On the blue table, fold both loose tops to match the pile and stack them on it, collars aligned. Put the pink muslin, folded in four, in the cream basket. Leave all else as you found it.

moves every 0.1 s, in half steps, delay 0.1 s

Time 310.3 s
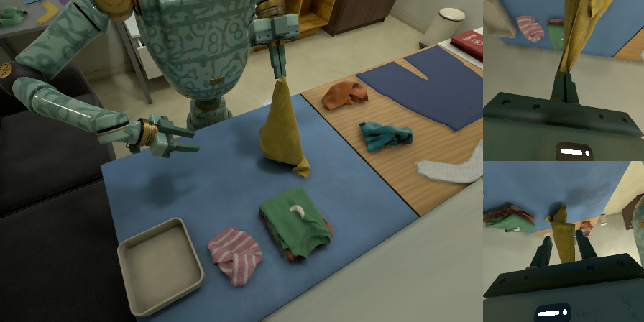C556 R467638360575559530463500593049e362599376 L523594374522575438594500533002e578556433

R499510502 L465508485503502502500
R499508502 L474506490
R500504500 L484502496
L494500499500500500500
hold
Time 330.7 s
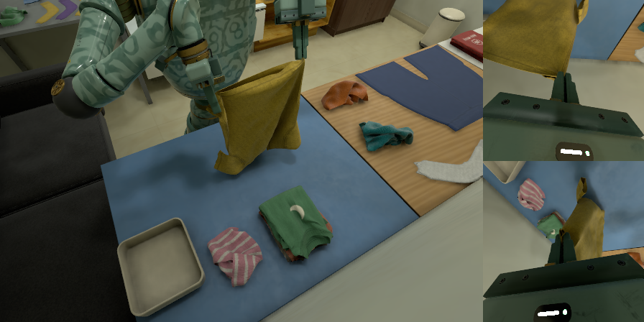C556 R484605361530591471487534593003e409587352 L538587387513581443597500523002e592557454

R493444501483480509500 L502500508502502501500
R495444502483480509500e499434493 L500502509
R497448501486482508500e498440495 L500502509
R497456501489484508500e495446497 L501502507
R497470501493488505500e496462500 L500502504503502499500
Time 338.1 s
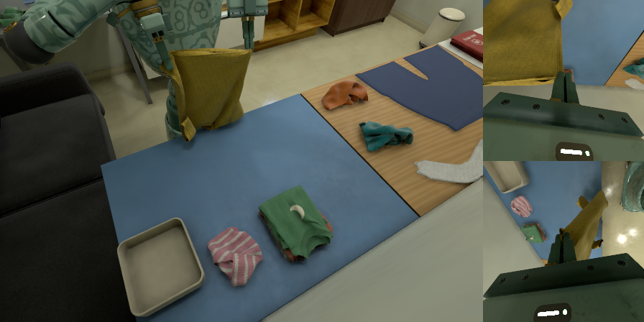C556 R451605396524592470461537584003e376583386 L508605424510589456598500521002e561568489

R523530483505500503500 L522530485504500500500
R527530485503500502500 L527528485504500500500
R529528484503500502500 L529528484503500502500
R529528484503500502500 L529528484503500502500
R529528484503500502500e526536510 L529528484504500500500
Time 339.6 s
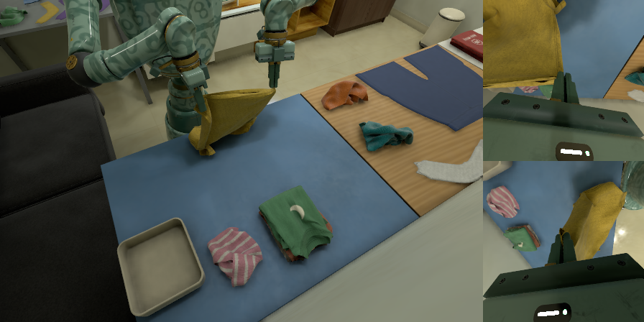C556 R472629381519596480458526587003e395603393 L529629410507594467598500520002e560582490

R507508495 L506508494
Re506510506 L504502497
R500500500
hold
hold
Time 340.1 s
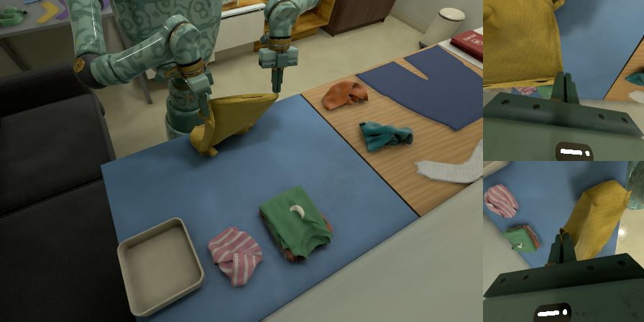C556 R474630380519596480458526587003e397605395 L531630408507595468598500520002e560583489

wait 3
R502502497 L501502498
R505506491 L504506493
R510512485503500499500 L510512485
R513516480 L514518478503498499500
R517522473502500501500 L518524471
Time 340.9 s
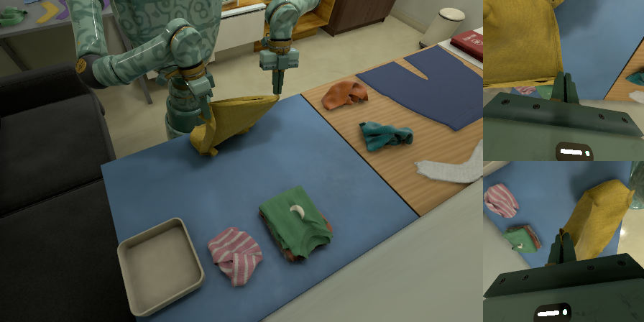C556 R476632378519596481458525587003e399606396 L533632406507595468598500521002e559584487

R520528468502500501500 L520526468502500501500
R523528467502500501500 L521526466
R522526469502500501500 L522528469501500498500
R521522470 L519526469501500498500
R516520475 L516520475
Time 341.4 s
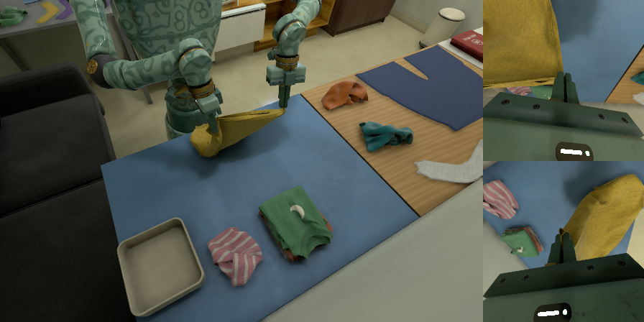C556 R481640369518597484458522588003e406606398 L538640398507595471598500521002e555588481

R511514483 L512512482500500500500
R508508490501500498500 L508508490
R503502495
L500500500
hold
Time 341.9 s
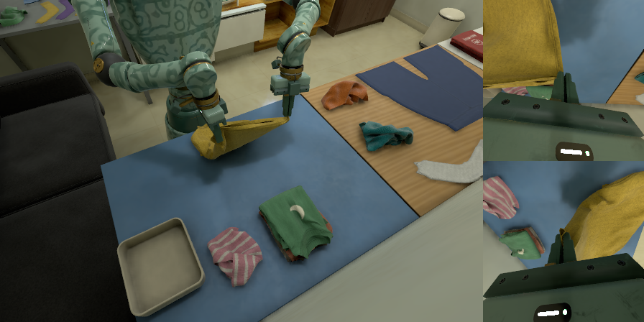C556 R484643366518597484458522588003e408606399 L540643394506596471598500521002e554589480

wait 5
R498498503 L499498502
R495498504 L498498503 B502500500
R494498506 L494498506 B503501500
R494500506 L493500508 B505502500
R492500510 L492500510 B506502500
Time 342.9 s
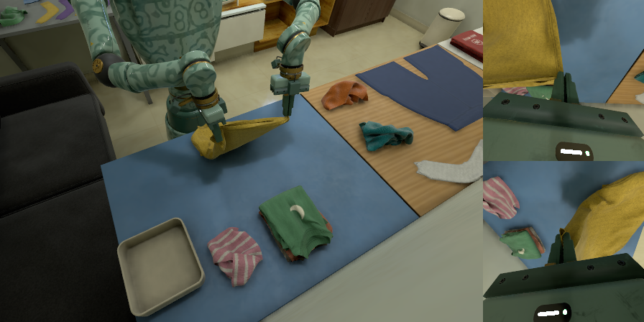C556 R483642366518597484458522588003e407607398 L540643394506595471598500521002e555589479

R491498511 L490500513 B507502500
R487500511 L486500513 B508502500
R485500515 L485500515 B509502500
R484500516 L487500516502500501500 B510503500
R483500518 L485498519 B511503500
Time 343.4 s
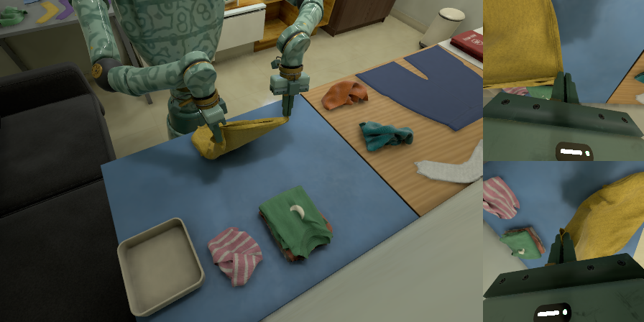C556 R483643366518597484458523588003e406609394 L540643394507595471598500521002e559589478

R482498520 L482498520 B512504501
R482498520 L480498519 B513504501
R481500522 L481500522 B514504500
R478500522 L480500523 B515504500
R476500523 L477500524 B515504500
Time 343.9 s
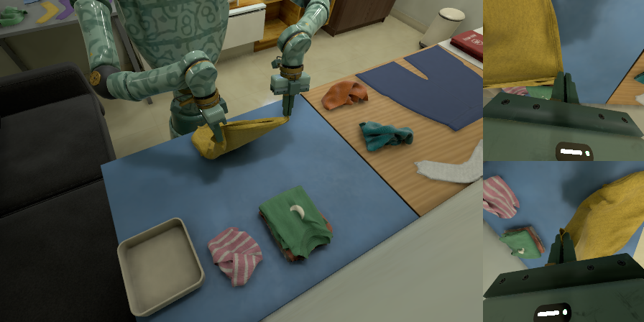C556 R484643366518597484458523588003e406611388 L541643394506596471598500521002e566589475

R476498523e478512502 L477500524 B516504500
R477498524 L477500526 B516504500
R477500526 L477498526 B516505501
R477500526 L477498526 B516505501
R477500526 L477500526 B517505500
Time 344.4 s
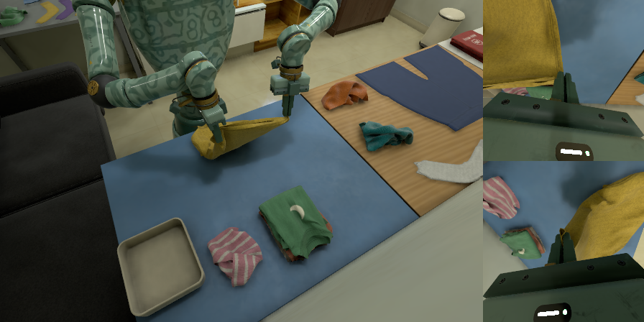C556 R484643366519597484458523588003e405613382 L540643394506596471598500521002e573589472

R477500526 L476500528 B517505500
R475500525 L477500526 B517505500
R477498526 L477500526 B516504500
R477498526 L477498526 B516504500
R477500524 L477498524 B515504500
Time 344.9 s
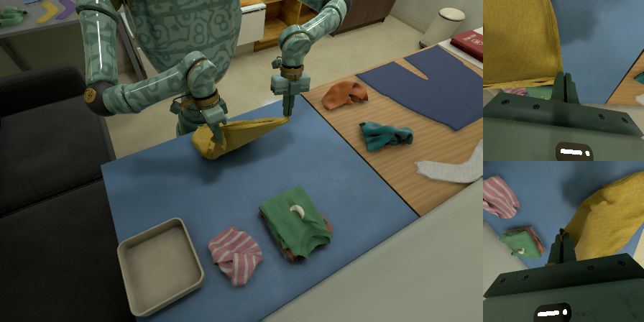C556 R484642366519597484458523588003e405613374 L540643394506596471598500521002e580589467

R478500522 L480500523 B515504500
R478500522e483504502 L480500523 B515504501
R479500521e485504503 L480500523 B514504501
R481500522e486500501 L481500522 B513504500
R482498520e487498499 L482498520 B512504500
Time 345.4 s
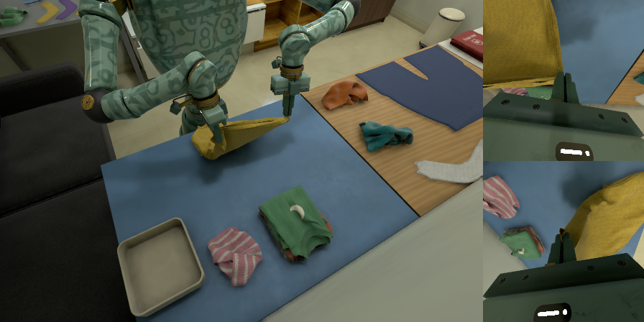C556 R484643366518597484458522588003e406614369 L540643394506596471598500521002e586589462

R483498518499500502500e487498499 L483498518 B511503500
R484500516 L487500516 B511503500
R487498516 L488500514 B510503500
R489500512 L488500514 B508502500
R490498510 L489498512 B507502500
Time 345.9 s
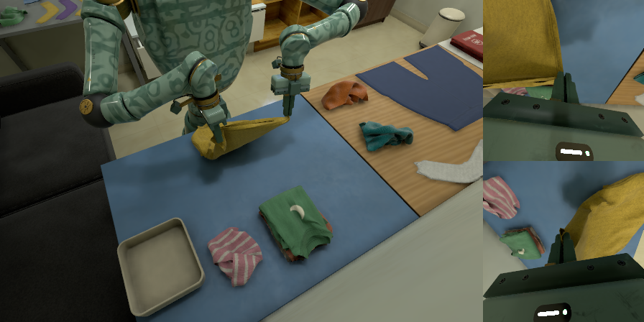C556 R484643366518597484457522588003e406613365 L541643394506596471598500522002e590589458

R490498510 L490498510 B506502500
R493498508 L493500508 B504501500
R497500505 L497500505 B503501500
R495500504
L499498502
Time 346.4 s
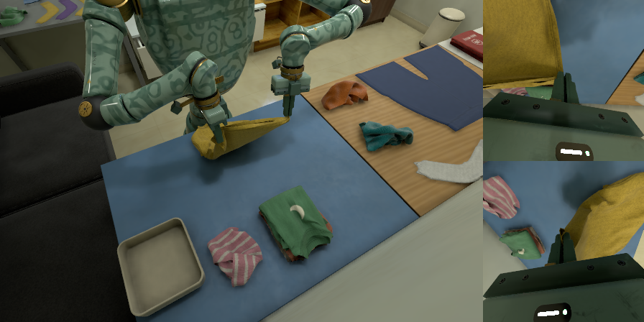C556 R484642366518597484457522588003e407613363 L541643394506596471598500521002e591589457

hold
hold
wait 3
R501502498 L501502498
R503506495 L504506493
R509512489502500501500 L510512487
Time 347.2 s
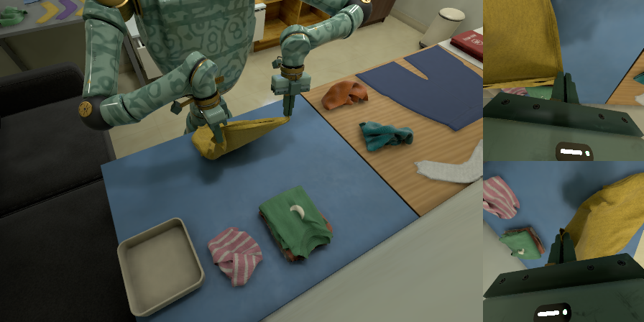C556 R484643365518597484457522588003e407614363 L541643393506596471598500521002e591590457

R512518482 L512518482502500501500
R515524476502500501500 L515524476
R517528473 L517526473503500499500
R517528473502500501500 L516528472503502499500
R516528472 L516528472502502501500
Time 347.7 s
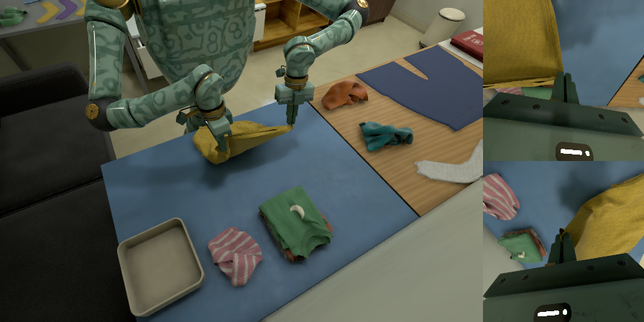C556 R488649360517598485457520588003e410617366 L545649388506596473598500521002e589593455

R516528472502500501500 L516528470502500501500
R516528472 L516528472
R514528471503500499500 L516528472503500499500
R515528474e517514511 L516528472
R516528472502500501500e518514512 L514528471502500501500
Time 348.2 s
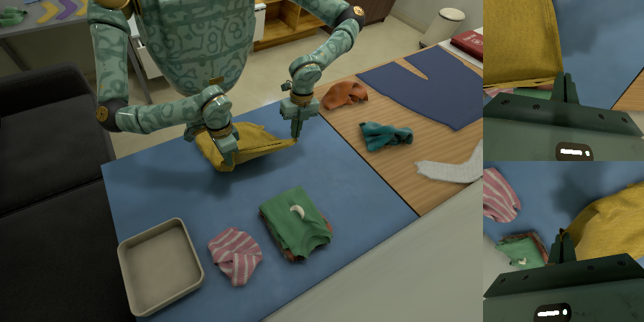C556 R492657352516598488457518589003e414621368 L549657380505597476598500521002e586597451

R514530471 L514530471502500501500
R513530473 L514530471
R513530473502500501500 L513530473502500501500
R511528472 L513528473
R512528470 L511530472
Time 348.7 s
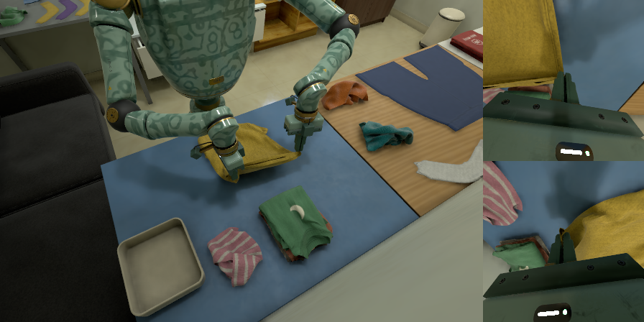C556 R496665344514598490457515589003e420622370 L553665372504597478598501521002e582601447

R511530472503500499500 L510530469501500498500
R509530471 L509528471503500499500
R509530471 L509528471
R508528470500500500500 L509530471502500501500
R507528472 L508530470503500499500
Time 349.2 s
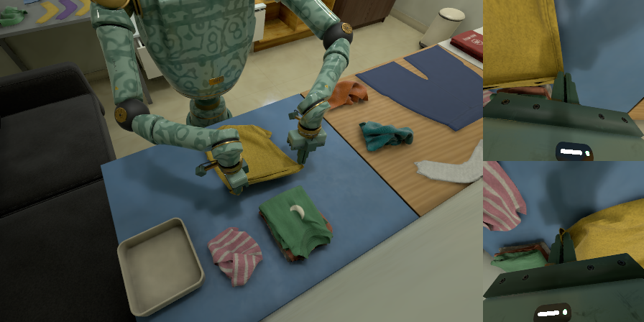C556 R499674336514599492456514589003e425621370 L556674364504598480598500521002e576604441

R505530471 L505530471503500499500
R504528472 L504526472
R504522477 L504522477502500501500
R502514485 L503514483
R500508491 L500508491
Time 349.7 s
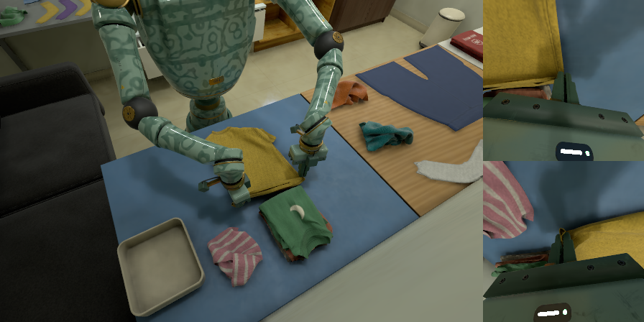C556 R500681329514599492456514589003e431620370 L557681357503599483598500520002e569607434

L500504496
hold
hold
L499498502
R500500500500500500507 L499498502501500498508
R500502500 L500502504
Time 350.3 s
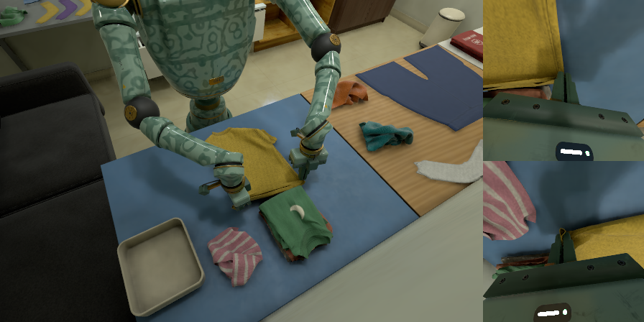C556 R500682328514599491456514589003e431620370 L557682356503598483598500520002e568607433

R500504500500500500510 L500504504500500500518
R497502501 L500502504
R497500501499500502503 L500500504500500500521
R496494500 L502494505
R496488500 L503488506
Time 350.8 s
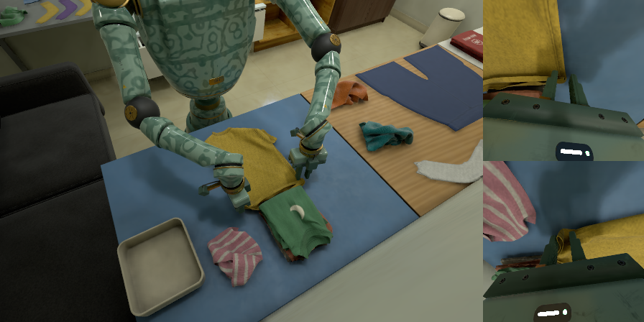C556 R500683328513599491456514589023e431620370 L557683357504599483598500520023e569607434

R495476497 L504476505
R493462496500500500503 L503464504500500500503
R490450497 L503450502
R490446497 L503446502
R494466499 L502466501
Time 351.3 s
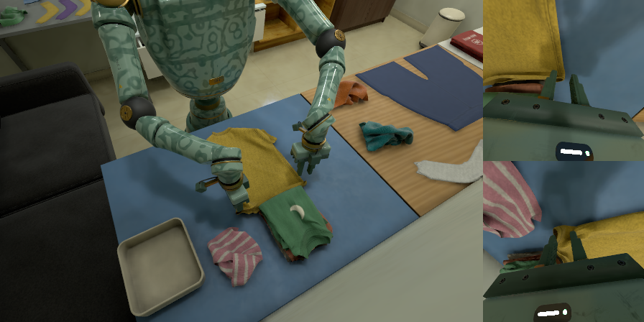C556 R498674327513599491456514589026e427618368 L558674358504598483598500520026e573603436

hold
R500498500
R500498500
L501498503
hold
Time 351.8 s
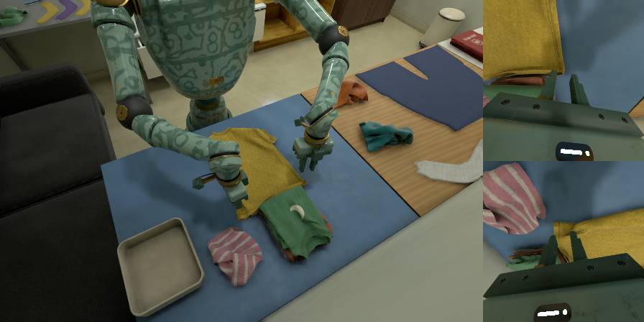C556 R497671327513599491456514589026e427617368 L558671358504599483598500520026e573602436

hold
R496494503 L498492503500502500500
R492486507 L495484509500508500500
R485470515503500499500 L492470518501516498500
R478458520503500502503 L490460526503524499503
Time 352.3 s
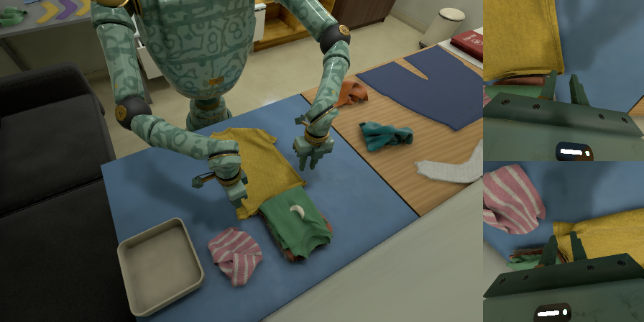C556 R496669328513599491456514589026e425617367 L558669359503599483599500516026e575601437

R473450524503500502500 L490450535503532499500
R468446528505500503500 L487446541502536501500
R464444532506500501500 L486444542502536501500
R463446534506498501500 L485446544504536500500
R462452536505498503500 L484452546504538500500
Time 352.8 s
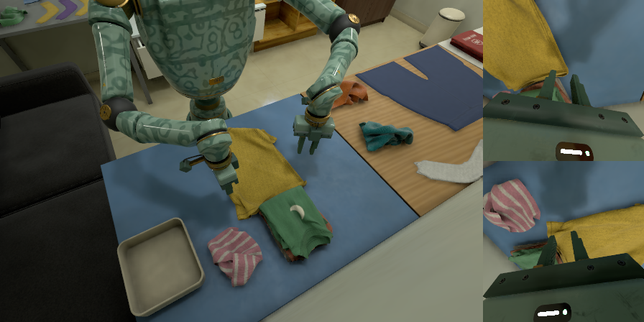C556 R488655335513599495456510589029e415615364 L555655369499599484599499487029e583595444

R464456537505500503500 L485456547503538499500
R462458540505500503500 L485458547503536499500
R460458544505500503503 L485460549503536499500
R457460545 L484462550503536499500
R457462545503500502500 L484464553504538500500
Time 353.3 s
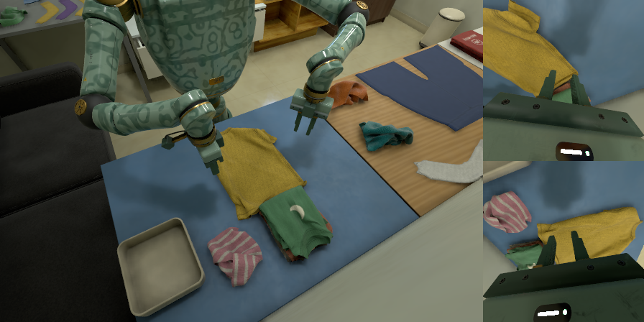C556 R478644345511599499456506589032e403608361 L551644381495599487589499455029e589589451

R455464548505500503500 L483464555505538498500
R456466551e456474496 L483466555504536497503
R453470552505498503500 L483470555503536499500
R453472552505498503500 L483472555503536499500
R457476549505500503500 L484476553503534499500
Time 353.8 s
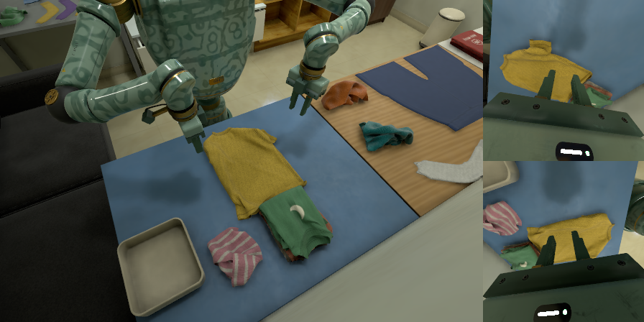C556 R466635358509600502455503589032e391601360 L546635395493599492569499428032e593585458

R461480545 L485480547504530497500
R471488532503500502500 L491486534503520499500
R482492520 L494492519503512499500
R492496510 L497498510
L499500502500502500500
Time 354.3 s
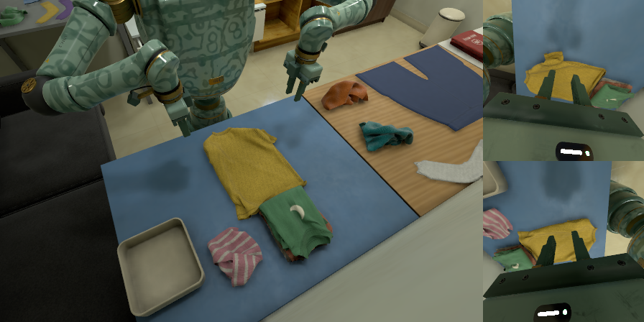C556 R459631366508600504455500589032e385597360 L543631404493600495553500415032e594582461

hold
hold
R502504508 L496502503500498500500
R508510518500500500497 L494508503500496500500
R517520532499500502500e521524500 L487520502501494498500
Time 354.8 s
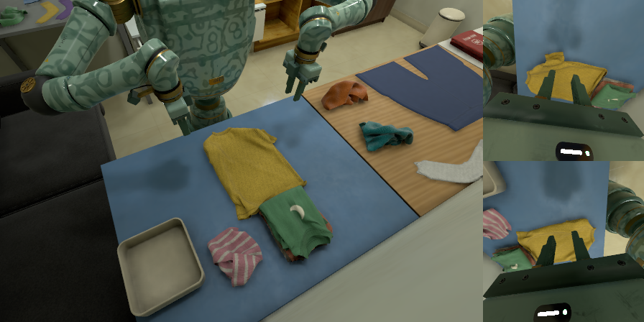C556 R459632368508600504455500589029e386597360 L543632404493600495554500416032e594583461

R521530544 L482532504503492499497
R526540553499500502500 L479540504504490497500
R528548557498500503495 L478546506502488497500
R528552557498500503500 L479550504502488497500
R527554554498500503497 L479554504501486498496
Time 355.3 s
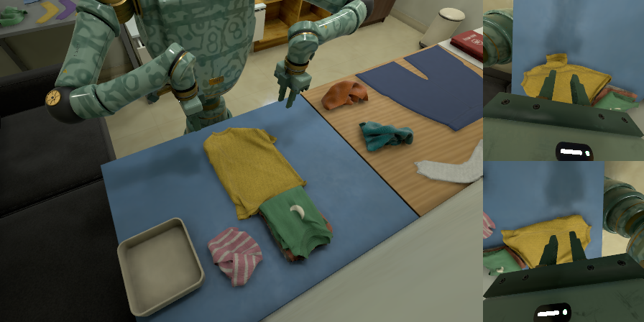C556 R466644382505600503455500589024e396606361 L538643405496600497562500421029e591589457

R524556548498500503500 L480556503501486498500
R521558544498500503497e534550526 L482558504504488497500
R519558540e528554532 L483558502504488497500
R518560537499500502500e525552534 L483560502502488497497
R517564532498500503500e519548536 L486562501501486498500
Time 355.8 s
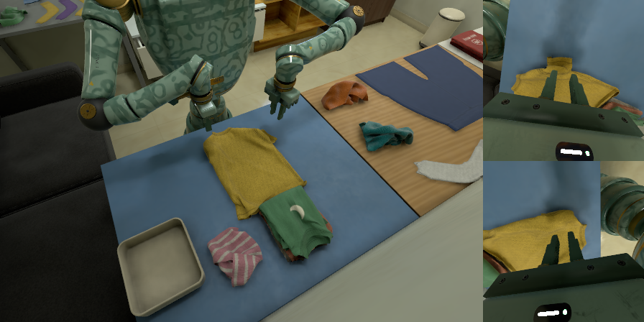C556 R472659393502600501455500589018e404619367 L533659406499600499571501429022e587598454

R515564527498500503500e515544538 L486562501501488498500
R513566526e506544542 L488566500501492498500
R512566520500500500497e501542544 L488566498
R508564514 L491562500500498500500
R506558510 L491556500
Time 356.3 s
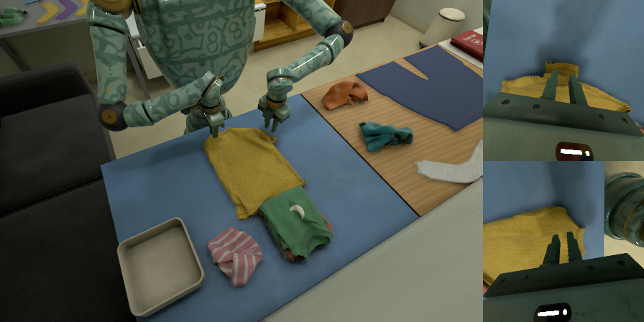C556 R475677399500600501455499589015e406630378 L530677406500600501575501434022e582608453

R503540506 L496540500
R502524505 L498526499
R501512503 L498512499
hold
hold
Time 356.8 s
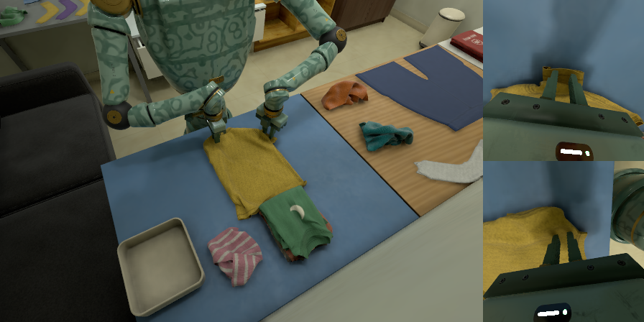C556 R476684400500600500455500589015e406633382 L529684406500600500575501434022e580612454

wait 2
R500500500 L500500500
L500502500
R500502500
R500502500 L499502502
R500502500
R499502502 L500502500
